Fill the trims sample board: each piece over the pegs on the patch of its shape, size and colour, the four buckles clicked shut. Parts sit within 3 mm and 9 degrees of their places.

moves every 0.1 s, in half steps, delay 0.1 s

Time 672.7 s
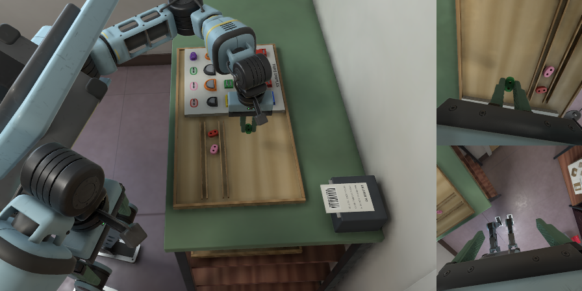C555 R453654306500600500473500404110e411627248 L510712421500600500400500497019e468664484

L429500614502498501500
L429504614
L432506613
L432506613
L431506610e378520553
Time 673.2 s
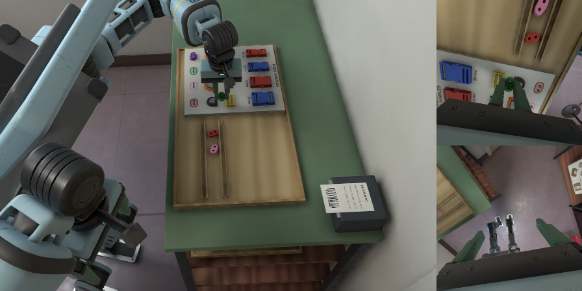C555 R453653306500600500473500404110e411627248 L492713451500600500400500496019e439668506

L432510609499498502500e378526542
L436512602e382524530
L447510587e400518519
L456512570502498501500e421512511
L471512548e450508504
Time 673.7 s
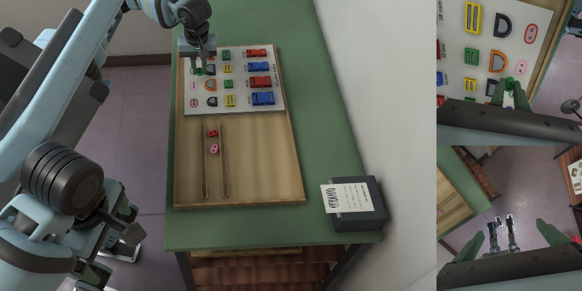C555 R453653306500600500473500404110e411628249 L476716476499600500400499494019e410673513

L483510527e469506501
L493504512
hold
hold
hold
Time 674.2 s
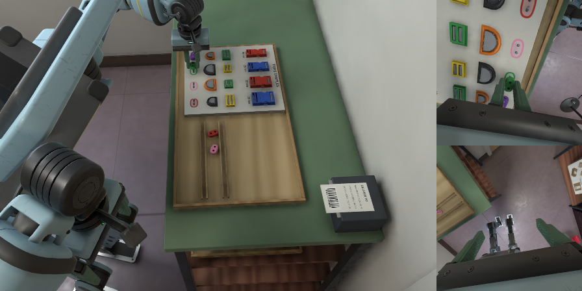C555 R453653306500600500473500404110e411628248 L473717479499600500400499494019e406674513

L500506500501500498500
L500512500
L499514502
L500514500
L500514500
L500512500
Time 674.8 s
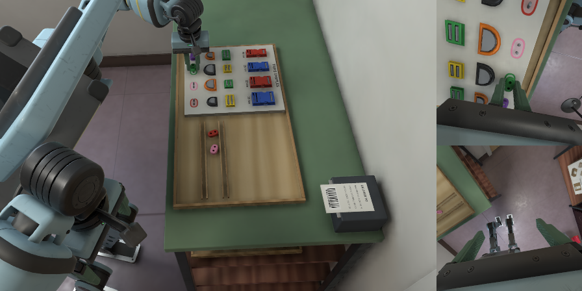C555 R453653306500600500473500404110e411628248 L473720480499600501400500494019e405674513

L502508501
L502504501502500501510
L500502500
hold
hold
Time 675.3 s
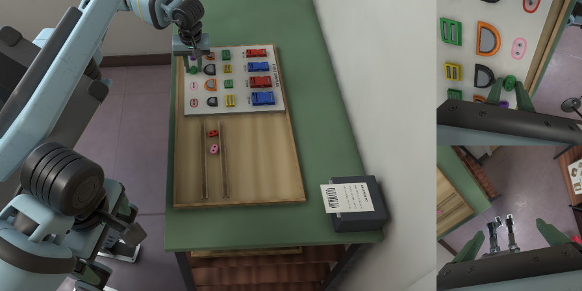C555 R453653306500600500473500404110e411628248 L473721480499600502400499494029e405673513

L500498500
L500488500
L499478497500498500500
L504466481500494500500
L511458460500488500500
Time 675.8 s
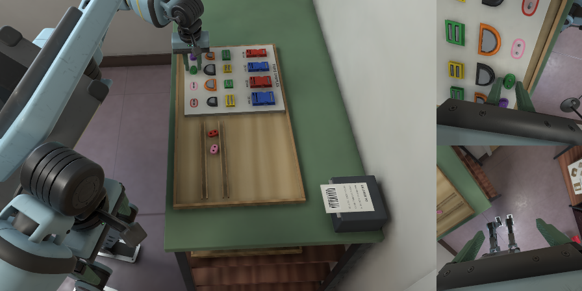C555 R453653306500600500473500404110e411628248 L474716477499600501400499491029e407673513

L520464428500470500500
L523478401498454499515
L525490386500446500500
L526494384500444500500
L529500383498442499500
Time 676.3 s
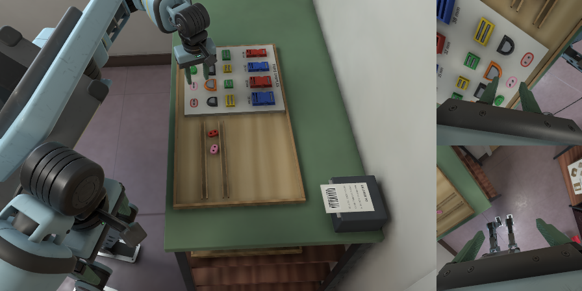C555 R453653306500600500473500404110e411628248 L480711453499600502411500454044e431669509

Re502500501 L529502383498442499500e611482452
L527506382498442499500e611478441
L529506383498442499500
L528512385500442500500
L528514389500442500500
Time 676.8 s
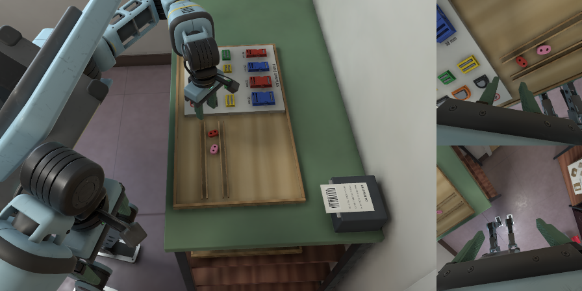C555 R453653306500600500473500404110e411628248 L488713418499600502451501413044e460665492

L522518404498442499500
L518518423498444499500e551494442
L512514450498454499500
L508510470498466499500
L503506486500482500500
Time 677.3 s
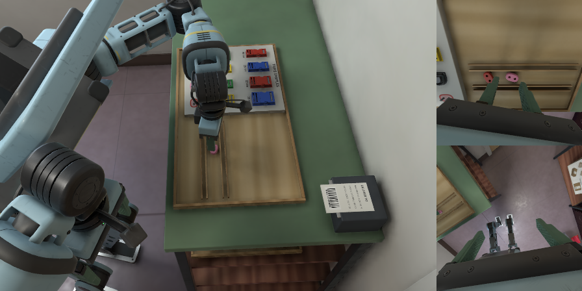C555 R453653306500600500473500404110e412628249 L492717403500600501488501401044e473664478

hold
hold
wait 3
L499500502
hold
hold
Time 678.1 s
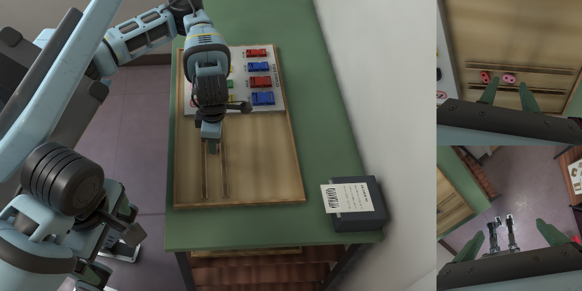C555 R453653306500600500473500404110e412628249 L492717403499600501491501400044e473664477

hold
L500510500
L500520500498498499500
L499528502
L502528501
L502522501
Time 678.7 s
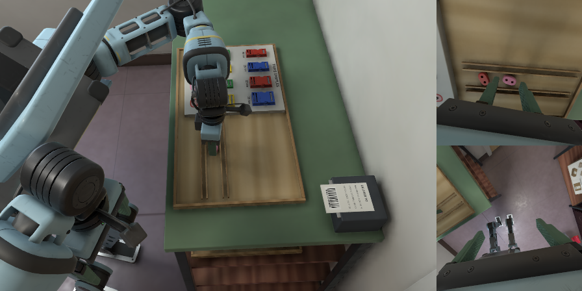C555 R453653306500600500473500404110e412628249 L492722403500600500491500400044e473667478

L501516498
L500510500
hold
hold
L500500500500500500460
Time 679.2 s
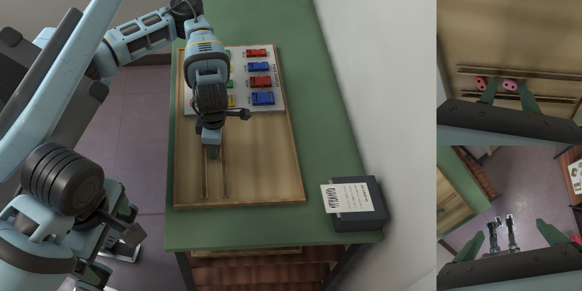C555 R453653306500600500473500404110e412628249 L492725403500600500491500400044e473668478

L500500500500500500460
L500500500500500500460
L500500500500500500469
L500498500
L500490500
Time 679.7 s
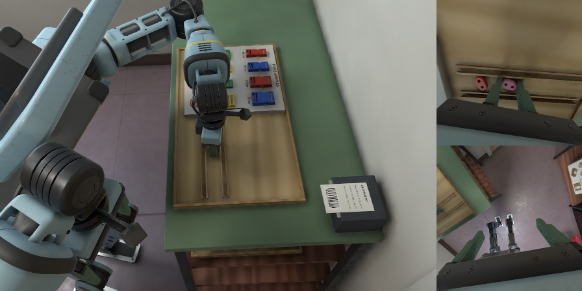C555 R453653306500600500473500404110e412628249 L492725403500600500491500400030e473668478

L499478502
L495460513500498500500
L490448534500494500500
L482454565502490501500
L474470591502488501500e436488574
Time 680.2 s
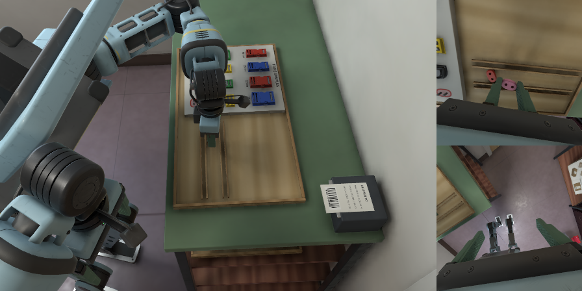C555 R453653306500600500473500404110e412628249 L489714413500600500497500400030e468665484

L469482604500486500500
L468490606500486500500
L468496606502486501500
L470502607502486501500
L470506607500486500500
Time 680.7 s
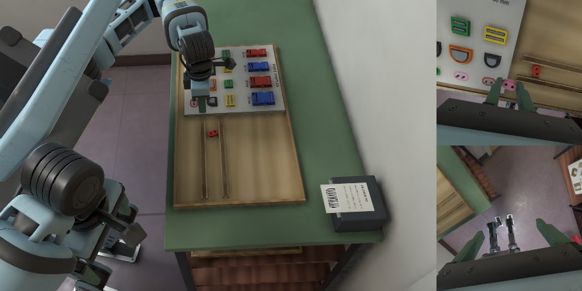C555 R453654306500600500473500404110e411628248 L481712439500600500508500400030e442667504

L469510604500488500500
L474514591502488501500
L479518575502486501500
L486516549500486500500
L492512530500488500500
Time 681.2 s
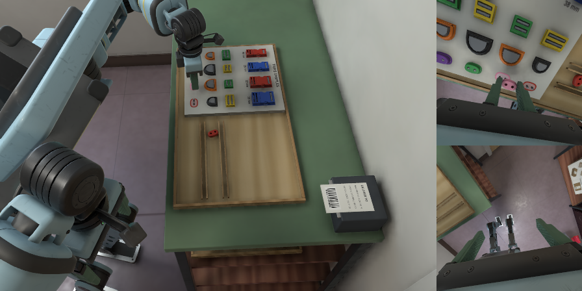C555 R453653306500600500473500404110e411628248 L475716461500600500522500402030e419671512

L497506514
hold
hold
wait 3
L501500498
hold
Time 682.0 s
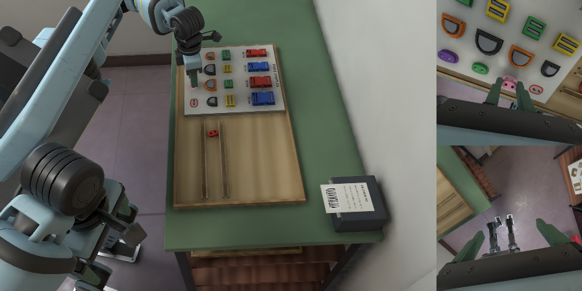C555 R453653306500600500473500404110e412628248 L474717462499600500523500403030e417671512

hold
hold
L500506500
L501512498
L500514500
L500514500
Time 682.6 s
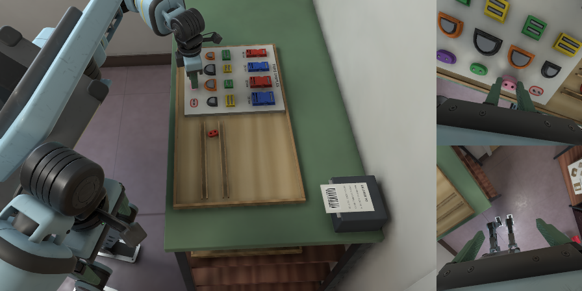C555 R453653306500600500473500404110e412628248 L475719462499600500523501403030e417671512

L500514500
L500512500
L500508500
L500504500500500500510
hold
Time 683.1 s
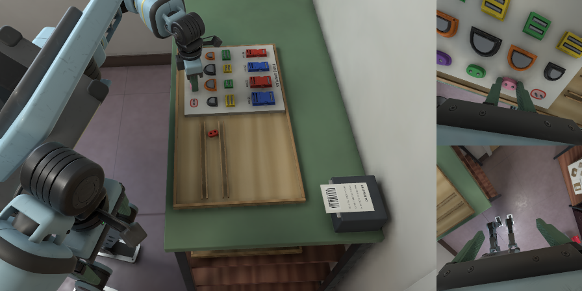C555 R453653306500600500473500404110e412628248 L475721462500600500523500403030e417671512

hold
hold
L500498500
L500490500e504506500
L502478497e509504500
L505464482500496500500e525500496
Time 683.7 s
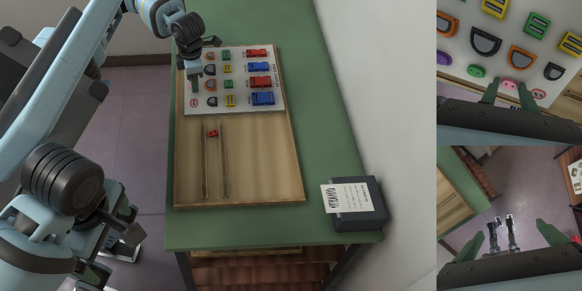C555 R453653306500600500473500404110e412628248 L475719462499600500523501403040e417672512

L512456463500494500500
L522466437500492500500
L532482415500490500488
L533494404500490500500
L534502402500490500500
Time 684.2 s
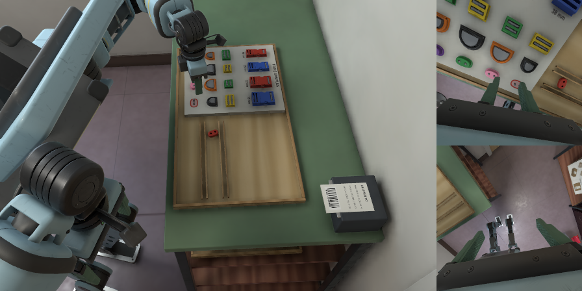C555 R453653306500600500473500404110e412628248 L481712444500600501531501405028e438668506

L534508402500490500500e601482447
L533512404500490500500e594482443
L530516414500490500500e578490443
L524518429498488499500e562496447
L517518452498490499500
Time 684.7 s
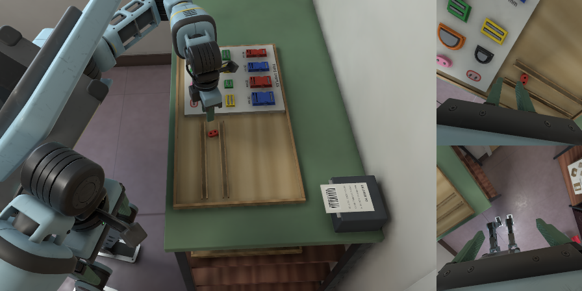C555 R453653306500600500473500404110e411627248 L489715420499600501540501408028e461665491

L509516471500492500500
L505508487500494500500
hold
L500500500498500499500
hold
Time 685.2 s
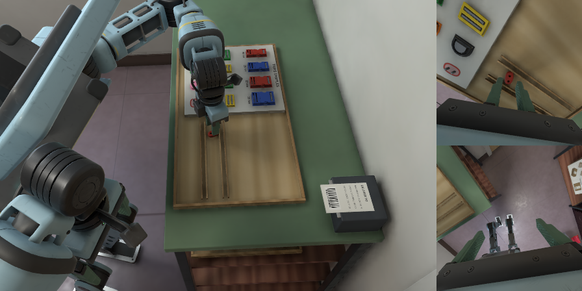C555 R453653306500600500473500404110e411627248 L491718417499600501544501410028e464665488

hold
L499508502
L499518502
L499526502
L500528500
